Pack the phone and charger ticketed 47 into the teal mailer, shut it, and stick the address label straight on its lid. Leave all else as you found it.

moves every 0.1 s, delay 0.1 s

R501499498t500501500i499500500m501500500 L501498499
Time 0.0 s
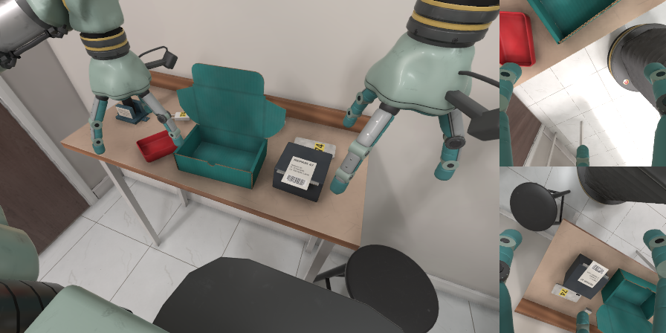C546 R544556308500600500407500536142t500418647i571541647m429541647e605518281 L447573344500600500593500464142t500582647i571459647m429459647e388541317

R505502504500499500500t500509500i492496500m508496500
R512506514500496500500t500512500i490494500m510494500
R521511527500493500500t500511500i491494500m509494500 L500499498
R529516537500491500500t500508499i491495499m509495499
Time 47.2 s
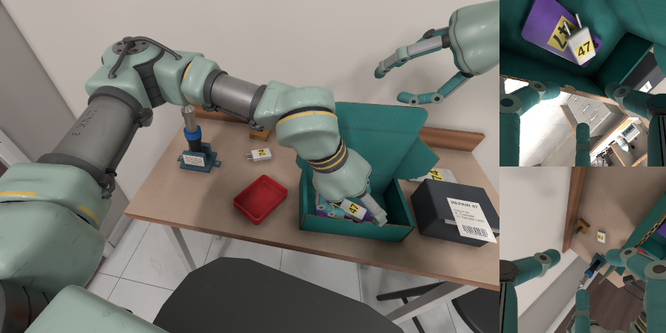C546 R566550351453572552460535415060t500463646i533519646m467519647e626534265 L553597315557582497546471584060t500538647i533481646m467481647e455545344

R499505484505500505500
R499504478507500506500
R499505474508500507500i503502501 L499500499
R499509474508500508500i504504502
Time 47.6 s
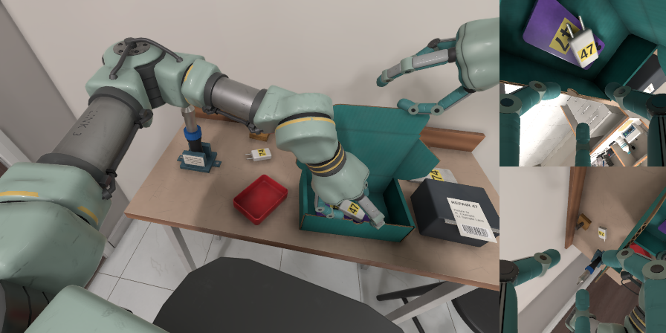C546 R566551346450566556458538418057t500463646i530516645m467519647e631539259 L553598315557582497546471584059t500538647i532482646m467481647e455545344

R498514477508500508500i506505502 Li501499501
R498519482505500506500i508507503
R496524488i512510503 Li501498501
R495527494i517513504
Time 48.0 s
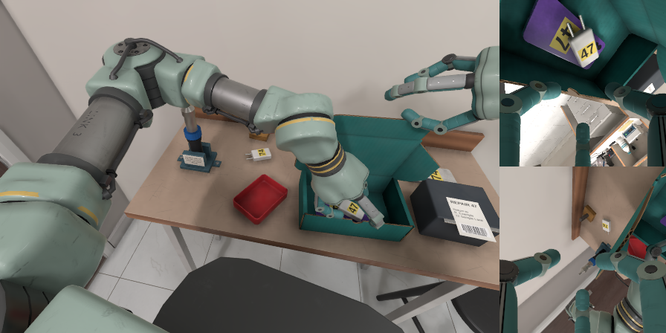C546 R566554337445555563454543422050t500463646i521510643m467519647e637548248 L553598315557582497546471584059t500538647i532482647m467481647e455545345

R494531498499499501500i522516505
R496531501i526517506 L499500501500499500500
R497526502i523514504
R499521503i517508501 Li504498501
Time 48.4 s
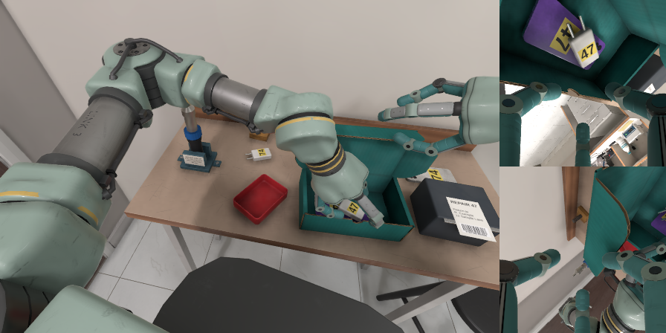C546 R565562336444555562455542421059t500463646i531521647m467519647e638553247 L553598315557582497545472584059t500538647i530481647m467481647e455545344

R500518505
R501516507i509501500 Li505498501
R500512507i507499500 Li505498500
R499499500i505497500
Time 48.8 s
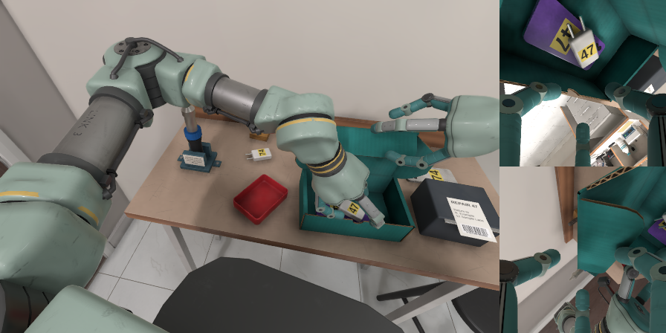C546 R565569337444555562454542422066t500463646i539527648m467519647e638557247 L553598315557582497545471585059t500538647i531481647m467481647e455545344

R498483493i503496500 L499498500i505498500
R498468492i502496500 L499490499i505498501
R498461497i500495500 L497481499i505498501
R499463506499500499500i498495500 L489471496498500502500i501500501
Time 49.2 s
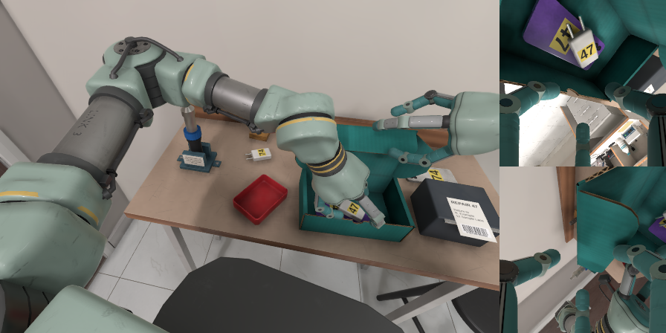C546 R565563336444555562454542422066t500463646i541523647m467519647e638553247 L553597315557582497545471585062t500538647i535480647m467481647e455543344

R500469512497499497500i496496500 L480465495495501505500i498501500
R503481513494496495500i493498499 L475456498492501508500
R507491510491493494500i494500499 L477447504490500509500
R511500508488490493500i495500499 L482440511489500510500i498501500
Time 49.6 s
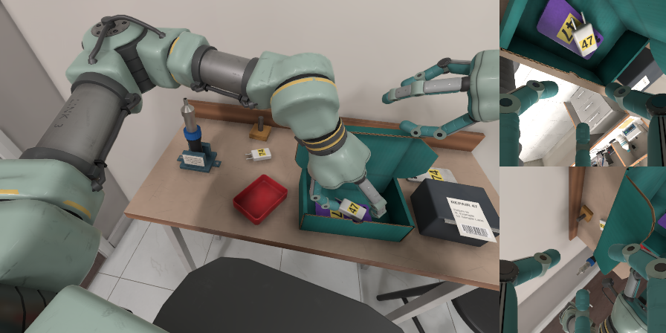C546 R566554339445559559457540419062t500463646i538518647m467519647e635547252 L547586314553585493547478586061t500538647i535480647m467481647e451536343

R513502507486488493500 L486440518489500510500
R513504507485487492500i499500500 L487446529489501510500
R512504508485486492500 L487456539489501510500
R511505508486486492500 L486474550489501510500
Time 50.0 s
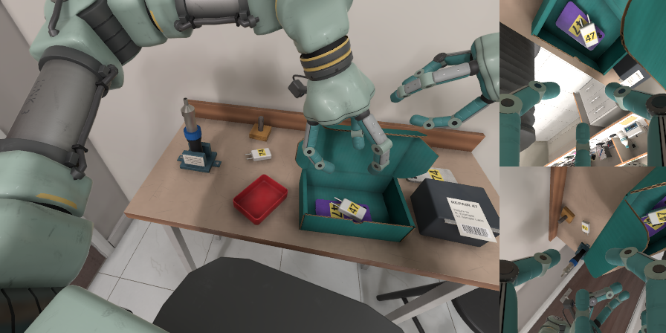C546 R571555342443572540472529408060t500463646i533519646m467519647e631540259 L541565320542589481548496587060t500538647i533481647m467481647e448524340

R511506507486487492500 L487492556489501510500
R511508505486487491500 L488511557490501510500
R511509504486487491500 L491522552491500509500
R511510503486487491500 L493523539493500507500
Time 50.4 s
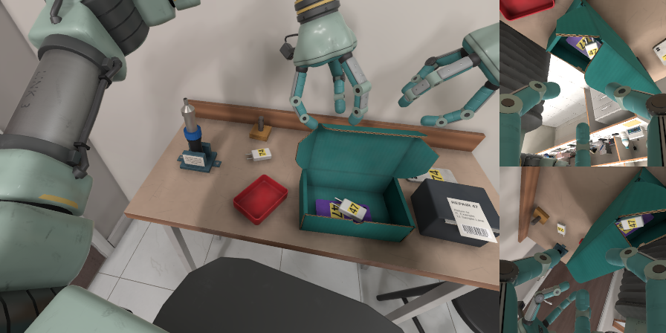C546 R576558344446583515491513401060t500463646i533519647m467519647e622532269 L536560339530590467549516586060t500538647i533481647m467481647e453521338

R511510501486487492500 L496517525496500505500
R510510499485487492500 L497508511
R509510498486487492500 L498503503500500501500
R506509498488488492500
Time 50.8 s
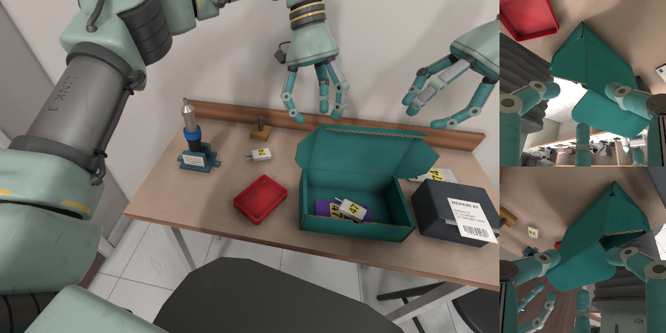C547 R580563344454588491508494401060t500463646i533519647m467519647e608525280 L535567350523589460547525584060t500538647i533481647m467481647e460524339

R505510497489490494500 L499499499
R503508497491492495500
R501506496494494497500e457514526
R499502496498496497500e470510518
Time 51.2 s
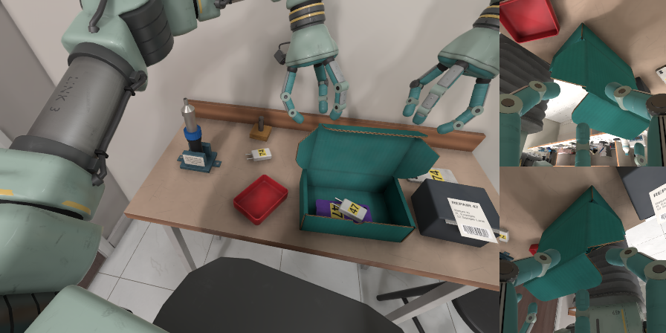C547 R584567344465589470520477405060t500463646i533519647m467519647e587526294 L535567351523589460547525584060t500538647i533481647m467481647e460524339

hold
hold
hold
hold
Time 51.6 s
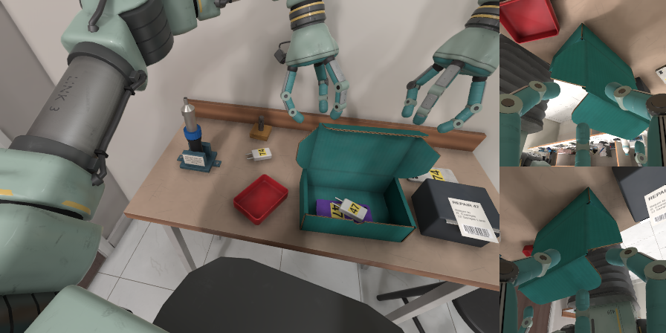C547 R584566344467589469523475406060t500463646i533519647m467519647e583526295 L535567350523589460547525584060t500538647i533481647m467481647e460524339

hold
R499501495
hold
L500499497
L500500497
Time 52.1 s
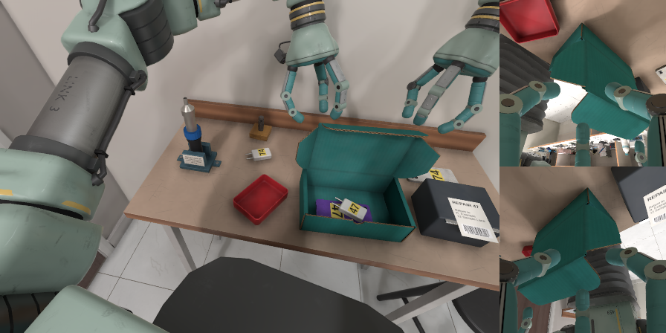C547 R584567344467589469522475406060t500463646i533519647m467519647e583527295 L535567350523589460547525584060t500538647i533481647m467481647e460524339

hold
hold
hold
R500508491499500500500e515496494 L500507494
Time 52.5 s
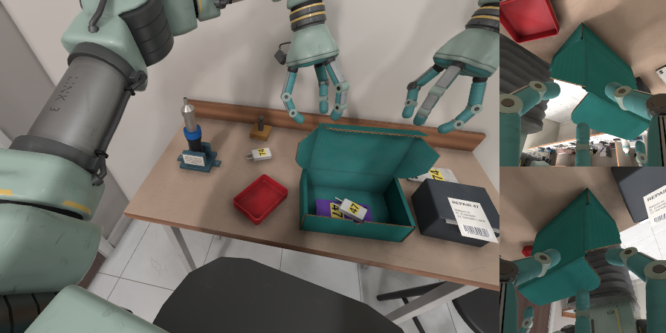C547 R584567344467589469522475406060t500463646i533519647m467519647e583526295 L535567350523589460547525584060t500538647i533481647m467481647e460524339

R500516487e530492487 L500515490
R499521487 L500521489
R498522490 L500522491
R494521492500502500500 L503521493500498500500
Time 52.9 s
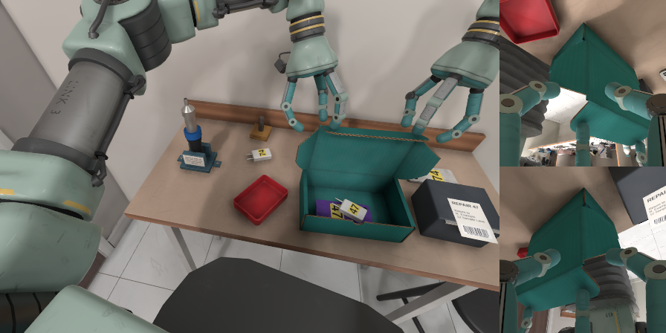C547 R584572342467589467523474406060t500463646i533519647m467519647e592524291 L535572348523589460547525584060t500538647i533481647m467481647e458527340

R488518494499505499500 L508518494499496501500
R485512495498507499500 L512512493498494501500
R486507496498506499500 L512507493498494501500
R489504496498505500500i499500500 L510503494499495501500m501502500
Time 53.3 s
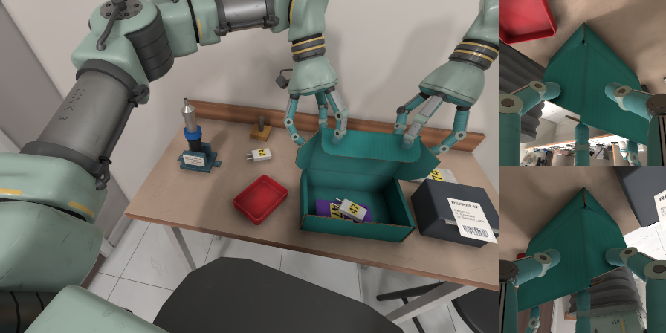C546 R581579340466589468518473405061t500463646i534519647m467520647e598525288 L537579346524589460544527586060t500538647i533481647m467480647e459532341

R489503496499503499500 L508502494499496501500
R489503494m500497500 L507502493500498501500i499500499m501503499
R489503493501500499500 L507503491501500501500m500504499
R490504491501498499500i497499500 L506504489502503501500i498501499
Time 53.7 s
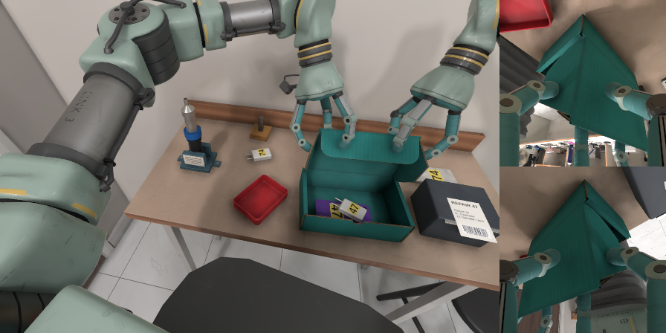C546 R578580339466588468514471405061t500463646i534520647m467521647e599525287 L540580344525588460539529588061t500538647i534480647m468479647e460533341

R492505488502496499500m499497500 L504504487503504501500
R492507485502494498500 L502507484503506501500
R492510482503494498500i496498500m498496500 L501509482504506501500i497502500m498504501
R492512480505494498500 L500512480506506501500i496503500
